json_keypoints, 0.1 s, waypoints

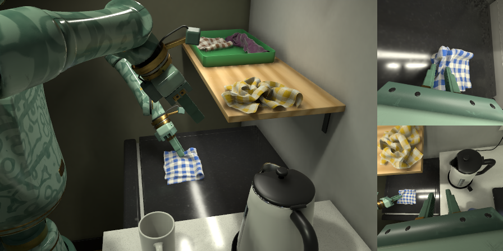R 473 -218 397, 56 8 -83, 13 -99 0, 28. L 518 189 27, 44 -47 -77, -26 -88 39, 22. Base. Camera 348 -768 679, 18 86 -48, 98 -21 -1
{"right": {"points": [406.3, -227.8, 496.6, 470.0, -194.7, 397.5, 476.4, -242.1, 397.3]}, "left": {"points": [465.6, 245.3, 118.6, 512.4, 170.3, 34.8, 523.4, 207.5, 18.3]}, "base": [0.0, 0.0, 0.000]}

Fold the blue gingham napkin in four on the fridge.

{"right": {"points": [407.7, -227.4, 496.9, 470.7, -194.4, 397.4, 477.0, -241.7, 397.1]}, "left": {"points": [463.0, 248.7, 124.0, 509.7, 174.1, 39.8, 520.7, 211.3, 23.5]}, "base": [0.2, 0.0, 0.000]}
